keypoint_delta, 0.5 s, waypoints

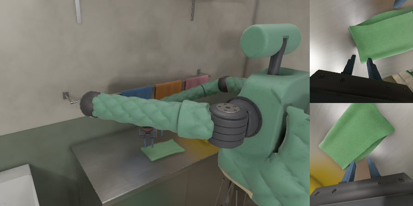R 51 862 1427, 10 99 -10, -100 10 0, 35. L -15 862 1281, 7 100 0, 100 -7 0, 34. Base. Camera 948, 1 40 92, 100 -3 0

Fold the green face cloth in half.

R418508429485507537488497481 L547509462472503543474495486 B500500500
